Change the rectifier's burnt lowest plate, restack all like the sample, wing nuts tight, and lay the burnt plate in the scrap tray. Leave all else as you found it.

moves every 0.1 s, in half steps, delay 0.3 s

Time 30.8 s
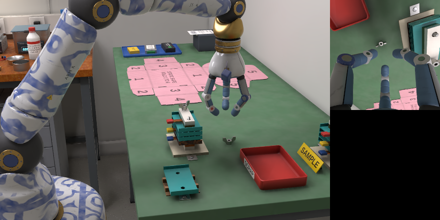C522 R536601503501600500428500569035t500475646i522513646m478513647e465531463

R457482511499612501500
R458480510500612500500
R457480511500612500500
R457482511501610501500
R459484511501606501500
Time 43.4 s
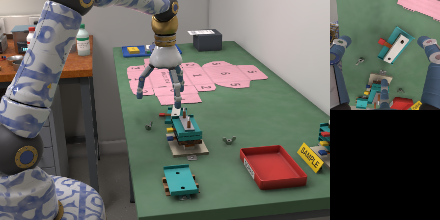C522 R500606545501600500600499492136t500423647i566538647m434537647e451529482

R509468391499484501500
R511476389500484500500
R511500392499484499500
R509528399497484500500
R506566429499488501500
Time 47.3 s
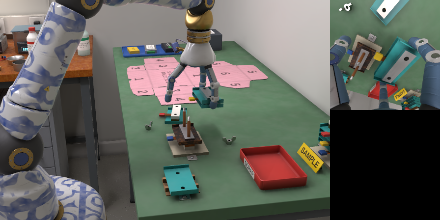C522 R521603525499600499599501515119t500423647i555525649m441528648e457529474

R504558507
R501536501
R500514500
hold
hold
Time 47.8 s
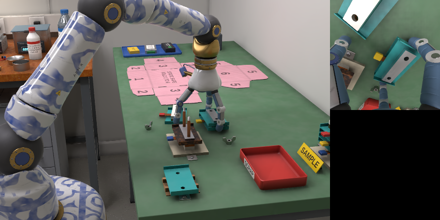C522 R526623532499600500599501515119t500423647i555525649m441528648e466537482

Ri508505500m493504500
Ri509505500
Ri510506499m493504500
R500502500i511506498m492504499
Ri511506498m495503500
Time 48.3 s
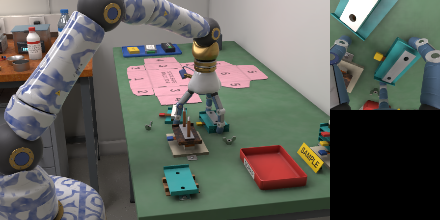C522 R526623532500600501599500515123t500423647i557526649m438530648e466537481

Ri506504499m499501500
Ri499502500m502501500
Ri495501500m503502499
hold
Ri498501500
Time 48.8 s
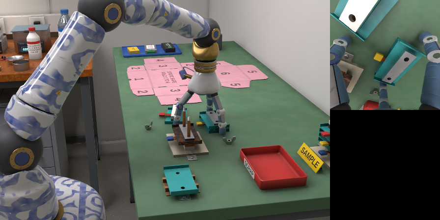C522 R526624532500600500599500515141t500423646i572535647m431534648e466537482

Ri499502500m500502500
hold
R500496500
R499478499m501501500
R496456493
R485432478i500501500
R473420461
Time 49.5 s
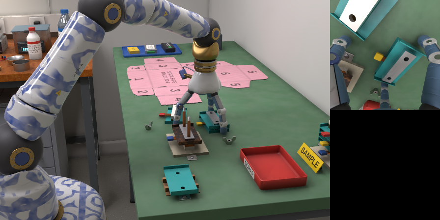C522 R526623532500600500599500515138t500423647i567537647m433538647e466537482

R457432441
R447454423
R438476411
R436492410
R442520418
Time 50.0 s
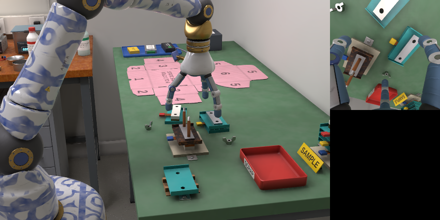C522 R519607522500600501599500515138t500423647i567538647m434538647e457529475

R451546429
R469558454
R485552481
R497532494
hold
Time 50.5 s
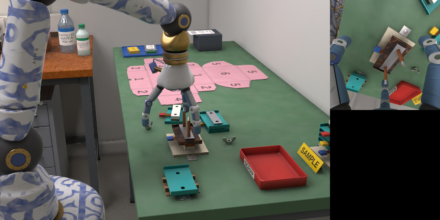C522 R505611502500600501599500515138t500423647i567538647m434538647e440520462

hold
hold
Ri498499500m504498500
Ri489494503m511493503
Rm512493503
Ri490494502m511494502
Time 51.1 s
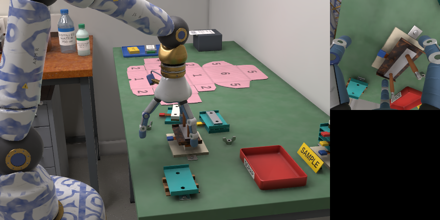C522 R504616501500600500599500515137t500423647i567538647m434538647e440520462

Ri493496501m509495501
Ri492496501m511495501
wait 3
R501494501
R507486501
R507464501
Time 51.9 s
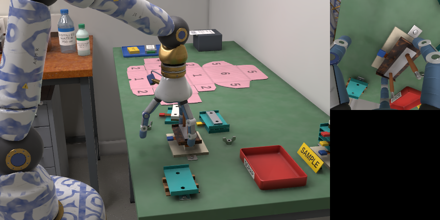C522 R504616501500600500599500515124t500423647i559532649m443532649e440520462

R504440501
R501418501
R503406503
R521414506
R544438511
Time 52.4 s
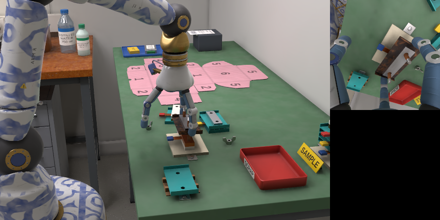C522 R505607501500600500599500515123t500423647i559531649m443530649e439520461

R568484515
R583522520
R591544522
R593550524
R594552522
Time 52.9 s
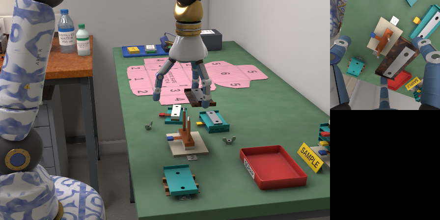C522 R515593503499600500599501515123t500423647i559531649m443530649e443521463

R594554522
R591558522
R583564520
R560570515
R536570509
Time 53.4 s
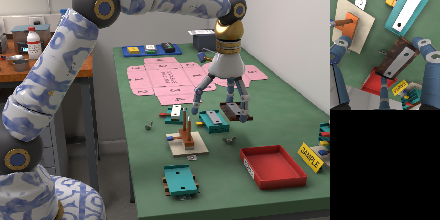C522 R539606509499600500599501515123t500423647i559531649m443530649e465533471

R516554504
R506534500
R500514500
R499504499
hold
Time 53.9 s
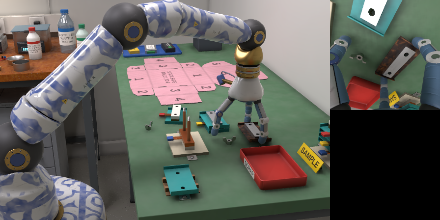C522 R550622512499600500599501515123t500423647i559531649m443530649e479545476

hold
Ri504502500m496502500
Ri503502500
Ri502501501m496502500
Ri503502500m496502500
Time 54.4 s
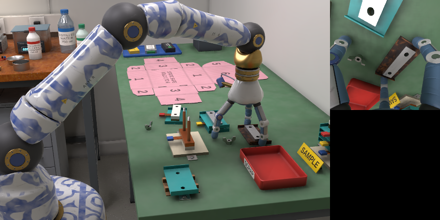C522 R550623512500600500599500515123t500423647i559531649m444530649e478545476

R500500500i504502500m496502500
Ri504502499m496503500
Ri502501499m496503499
hold
Ri499500500m499501500
Ri500501499m499501499
Ri500502499m500502499
Ri500503499
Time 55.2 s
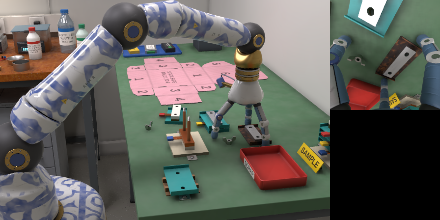C522 R550623512500600500599500515135t500423646i566535648m434536648e478545476

R500496500i500502499m500502499
R500472500
R499444499
R493412493i501501499
R484394482
R463404457
R440430433500500500500
R424464415
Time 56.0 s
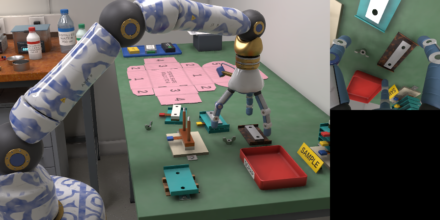C522 R550613511500600500599500515137t500423646i566538647m434538647e477543476

R418488406
R415502404
R413506402
R413506402
R415506404
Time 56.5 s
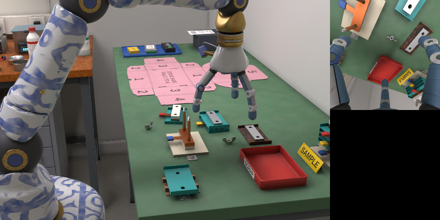C522 R535598494501600501599499515138t500423646i567538646m434538647e458527464

R415504404
R415510407
R422530413
R431552424
R454562449
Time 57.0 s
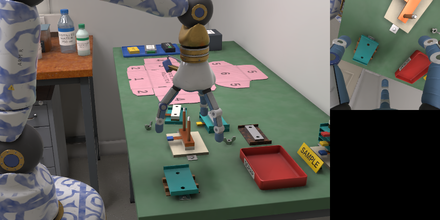C522 R513599469501600501599499515138t500423646i567538646m434538647e434519454

R477560475
R493540493
hold
hold
hold
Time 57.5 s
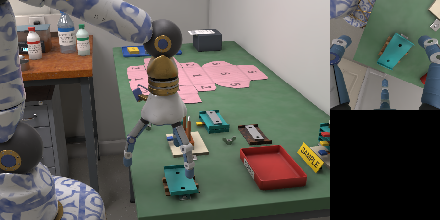C522 R499611453500600500599500515138t500423646i567538646m434538647e422518452

R501514499
R500530497
R500538497
R500534500
R500520500
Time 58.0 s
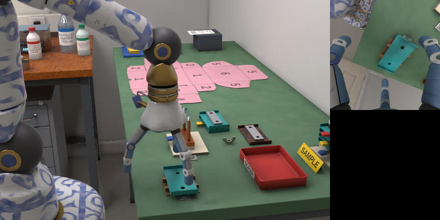C522 R498613453500600500599500515138t500423646i567538646m434538647e424518452

hold
hold
R500500500i495497500m503498500
Ri487493503m511494503
Ri487493503m511494503
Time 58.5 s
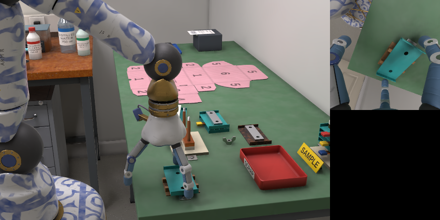C522 R498620453500600500599500515138t500423646i567538646m434538647e427518452

Ri488493502m510494502
Ri489494501m509495501
Ri487494501m510496501
Ri487497501m510498501
hold
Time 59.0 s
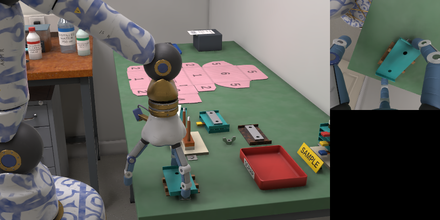C522 R499620453500600500599500515124t500423647i557531648m441532649e427518452

Ri489499501
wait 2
R500478500
R502456504
R503430520
R505416538
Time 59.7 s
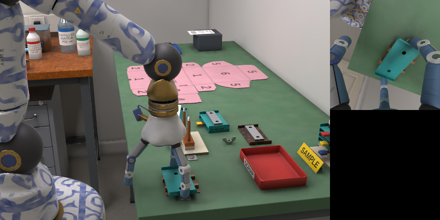C522 R498620453500600500599500515122t500423647i556529649m441531649e427518452

R508420562
R513436583
R516456600
R516470606
R516478608
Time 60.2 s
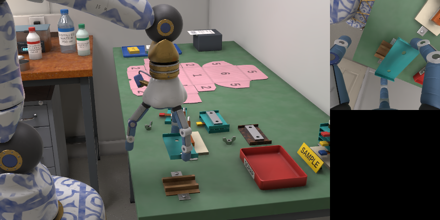C522 R500602462500600500599500515122t500423647i556529649m441531649e421518452

R515480607
R513484600
R513492586
R509512561
R505530532
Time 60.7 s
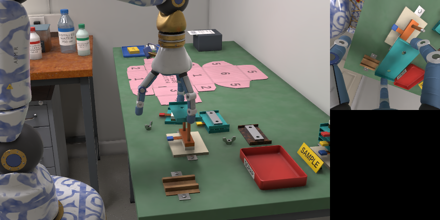C522 R504594490500600499599500515122t500423647i556529649m441531649e429518456

R502526513
hold
hold
hold
hold
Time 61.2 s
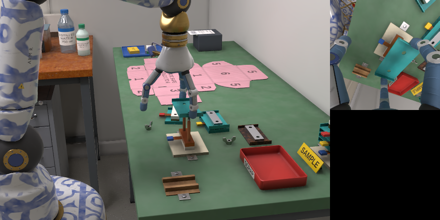C522 R505598501500600500599500515122t500423647i556529649m441531649e437519460

R499506499500502500500
R497512500
R497516500500502500500
R500520500
R500532500
R500544500
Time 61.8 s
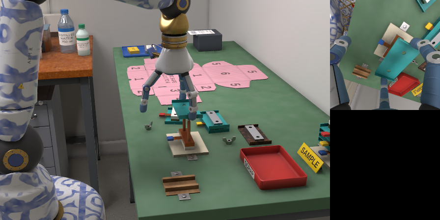C522 R505599501500600500599500514122t500423647i556529649m441531649e437519460

R500554500
R500554500
R500546500
R499532499
R499516499
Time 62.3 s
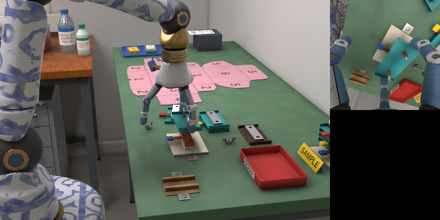C522 R505609501500600500599500514122t500423647i556529649m441531649e439520461

R500504500
hold
hold
Ri491499501m509499501
Rt500499500i497502501m504502501
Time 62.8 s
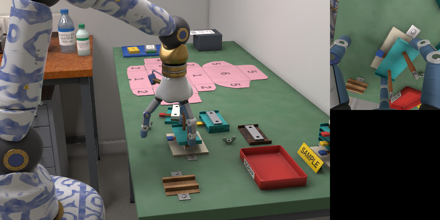C522 R505616501500600500599500514122t500423647i556529649m441531649e441521461

Rt500497500i506507500m496506500
Rt500496500i513510498m490508498
Ri513509498m489507498
Rt500498500
Rm497502499
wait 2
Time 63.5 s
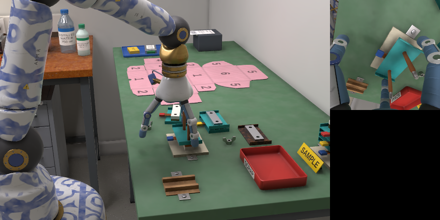C522 R505616501500600500599500514142t500419646i567539648m432539648e441521461

R500474500t500508500i495497500m505498500
R500444500t500513500i490494500m509495500
R501412501t500512500i490495500m510494500
R509398503t500509500i491495500m509495500
R541416509t500506500i491495499m509495499
R576452516t500505500i491495500m509495500
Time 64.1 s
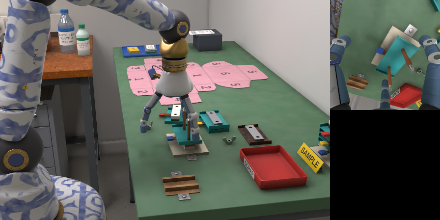C522 R505611501500600500599500514135t500425647i566538647m434538647e439520461

R604494523t500505500i491494500m509494500
R615522526t500506500i490494500m510494500
R618538526t500507500i490494500m510494500
R620540527t500508500i490494500m510494500
R618540529t500508500i490494496m510494496
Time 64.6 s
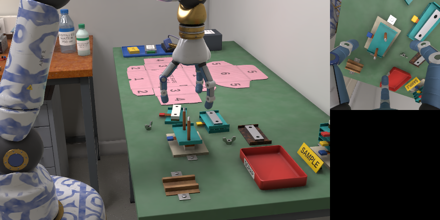C522 R518594504500600500599500514105t500437647i551530647m449530647e448523463

R617544527500498497500t500508500i490494492m510494492
R604562523t500508500i490494488m510494488
R585578517t500510497i496498494m504498494
R553580511t500512492i497498495m503498495
R523568505t500512489
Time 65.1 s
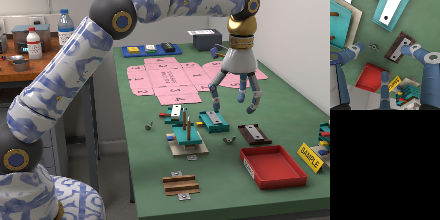C522 R548604511499600500599501514072t500449647i535520643m465520643e476542474

R504540501t500510494i496498498m504498498
Rt500511499i486492493m514492493
Rt500498500i500500499m500500499
R500500500t500499496i503502500m498502500
R500502500t500496497i507504503m493504503
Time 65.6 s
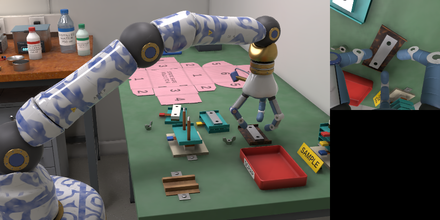C522 R560621513500600500599500514050t500466637i529516634m471516634e487556478

R500512500t500499498
R499522499t500500499
R499528499
R499524499
R500516500
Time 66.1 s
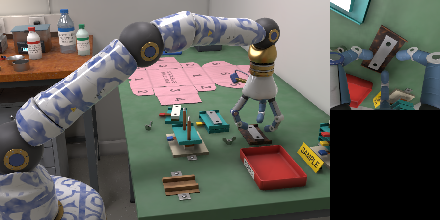C522 R560622514500600500599500514049t500467635i528516634m472516634e486555478

hold
hold
Rt500503499i498499499m502499499
Rt500505499i496498499m504498499
hold
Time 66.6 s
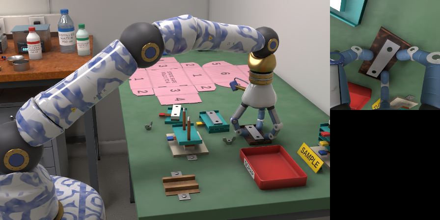C522 R560627513500600500599500514049t500467634i528516634m472516634e487556478

Ri496498499m503498499
Ri495497500m505497500
Rt500506500i495497500m505497500
Ri495498500m505498500
Rt500500499i495497500m505497500
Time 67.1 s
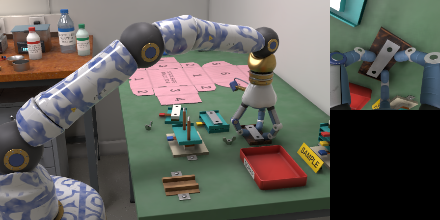C522 R560627513500600500599500514040t500472633i524514633m476514633e487556478

Rt500498499i500500499m505497499
Rm505496499
Rt500502500i498498499m501499499
Rt500505499i494496498m502498498
R499498499t500506498m502498498
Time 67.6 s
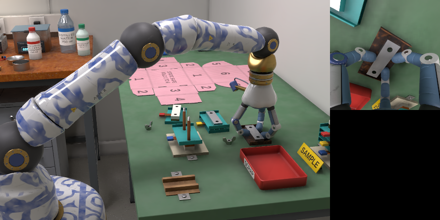C522 R560627513500600500599500514031t500473633i519512633m482511633e487556478

R499490499m503497498
R499476499i497496498
R490454499m503496498
R477434495i498496498
R451430487
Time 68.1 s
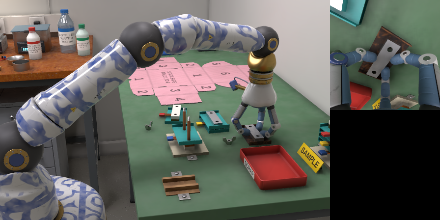C522 R560625513500600500599500514026t500474633i515511632m484511632e486555478

R424436481
R404448476
R397460475i499495499m501496499
R396468474
R396470474
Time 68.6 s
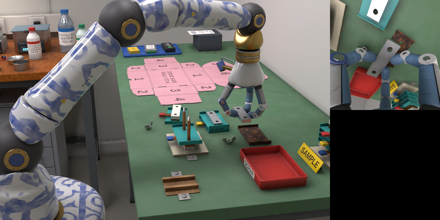C522 R548610511501600500599499514026t500474633i515511632m484510632e477543474

R400472475
R410476479500498503500
R434488485
R459500489
R480506495
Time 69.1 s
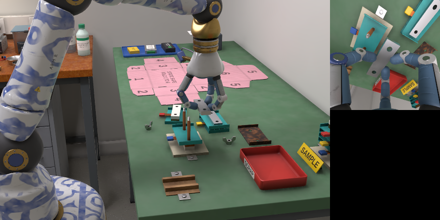C522 R522602504501600500599499514026t500474633i515510632m485510632e453525465

R493502499499500501500
hold
hold
R501506501
R503512503500502500500
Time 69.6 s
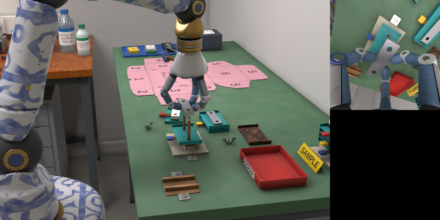C522 R514602502500600500599500515026t500474633i515510632m485510632e445522462

R503518500
R501520499
R500530500
R500542500
R500550500
